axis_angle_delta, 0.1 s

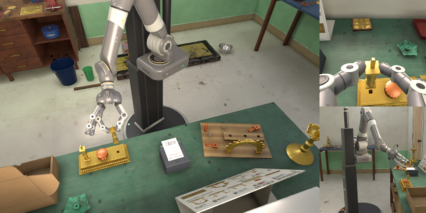R 331 -503 222, 73 -42 -54, -49 -87 2, 20, tips 0 -24 175, 30 99 175, 0 20 177, -30 94 176. Base. Camera 911 -706 960, -53 44 -72, 64 77 -1

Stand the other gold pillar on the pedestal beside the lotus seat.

position: -0.3 -0.4 -3.6; rotation: -0.38 -0.31 -0.87 0.4; gripper: 0.5; thumb: 0.0 1.4 -0.5; index: 0.0 0.0 0.0; middle: 0.0 -2.0 -0.8
base: 0.0 0.0 0.0
